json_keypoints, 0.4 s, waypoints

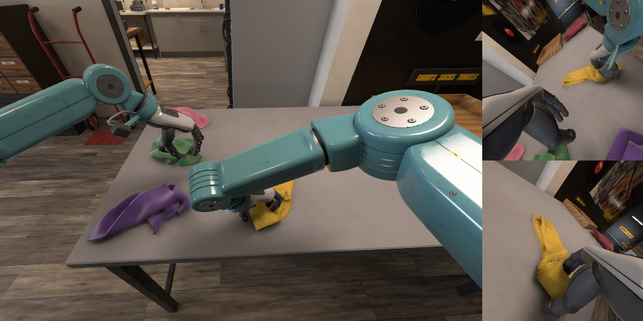R 462 -46 842, 4 -8 -100, 45 -89 9, 61, tips 15 7 125, 21 83 126, 4 85 126. L 572 147 953, 0 0 -100, -46 89 0, 26, tips 15 -26 124, 21 -67 125, 4 -67 125. Base. Head 0 43. Camera 188 0 1280, 73 0 -68, 0 -100 0
{"right": {"points": [456.9, -36.7, 961.5, 443.7, -9.9, 838.3, 480.2, -82.4, 845.6], "thumb": [15.2, 7.3, 125.0], "index": [21.2, 82.6, 125.6], "middle": [4.5, 85.0, 125.9]}, "left": {"points": [571.8, 147.0, 1072.5, 561.2, 167.5, 952.5, 582.3, 126.6, 952.5], "thumb": [15.0, -26.4, 123.9], "index": [21.3, -67.4, 125.3], "middle": [3.9, -67.5, 125.1]}, "base": [0.0, 0.0, 0.000], "head": [0.000, 0.749]}

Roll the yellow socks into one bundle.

{"right": {"points": [455.4, -33.8, 961.4, 449.4, -21.4, 839.7, 471.4, -65.0, 844.1], "thumb": [15.2, 22.0, 124.4], "index": [21.3, 63.0, 125.0], "middle": [4.5, 64.0, 125.3]}, "left": {"points": [571.7, 147.0, 1072.9, 561.2, 167.5, 952.9, 582.2, 126.6, 952.9], "thumb": [15.1, -27.0, 123.9], "index": [21.4, -67.6, 125.3], "middle": [3.9, -67.6, 125.1]}, "base": [0.1, 0.0, 0.000]}
